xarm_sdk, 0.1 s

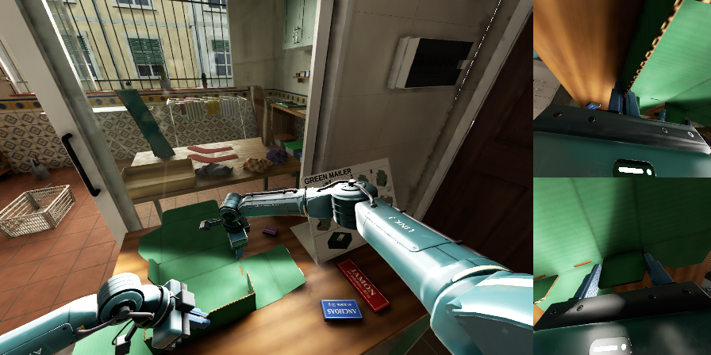R 580 -108 54, 24 -2 -97, 97 3 24, 72. L 380 21 60, 0 -53 -85, 100 2 -1, 3. Base. Camera 111 -34 584, 81 -32 -49, -37 -93 0
right.set_servo_cartesian([579.7, -107.9, 54.1, 166.0, 1.5, 91.4])
right.set_gripper_position(555)
left.set_servo_cartesian([380.0, 21.0, 59.5, -179.3, 32.0, 91.5])
left.set_gripper_position(20)
base.move(0.0, 0.0, 0.0)

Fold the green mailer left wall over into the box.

right.set_servo_cartesian([562.7, -108.7, 55.0, 151.9, 1.6, 91.6])
right.set_gripper_position(694)
left.set_servo_cartesian([380.5, 21.0, 50.5, -179.0, 31.9, 91.5])
left.set_gripper_position(0)
base.move(-0.1, 0.1, 0.0)
